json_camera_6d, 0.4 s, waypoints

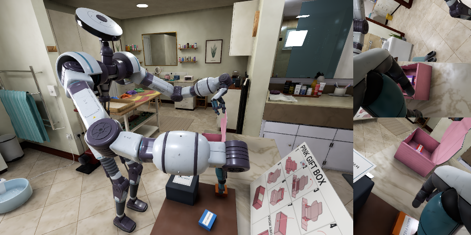R 191 282 684, 3 92 38, 21 -38 90, 40, tips 21 16 153, 21 99 155, 8 54 93. L 324 -42 1150, 27 96 -6, 86 -21 45, 17, tips 21 -32 153, 23 -84 155, 9 -54 93. Base. Camera 585, -3 -93 -38
{"right": {"position": [0.191, 0.282, 0.684], "rotation": [-0.977, -0.056, 0.206, 0.212, -0.376, 0.902], "gripper": 0.040, "thumb": [0.021, 0.016, 0.153], "index": [0.021, 0.099, 0.155], "middle": [0.008, 0.054, 0.093]}, "left": {"position": [0.324, -0.042, 1.150], "rotation": [-0.424, 0.174, 0.889, 0.864, -0.215, 0.455], "gripper": 0.017, "thumb": [0.021, -0.032, 0.153], "index": [0.023, -0.084, 0.155], "middle": [0.009, -0.054, 0.093]}, "base": [0.000, 0.000, 0.000]}

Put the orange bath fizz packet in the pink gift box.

{"right": {"position": [0.193, 0.307, 0.694], "rotation": [-0.978, -0.050, 0.201, 0.205, -0.376, 0.904], "gripper": 0.013, "thumb": [0.021, 0.027, 0.152], "index": [0.022, 0.088, 0.154], "middle": [0.008, 0.054, 0.091]}, "left": {"position": [0.324, -0.042, 1.150], "rotation": [-0.424, 0.175, 0.889, 0.864, -0.215, 0.455], "gripper": 0.017, "thumb": [0.022, -0.031, 0.153], "index": [0.023, -0.083, 0.155], "middle": [0.009, -0.054, 0.093]}, "base": [0.000, 0.000, 0.000]}
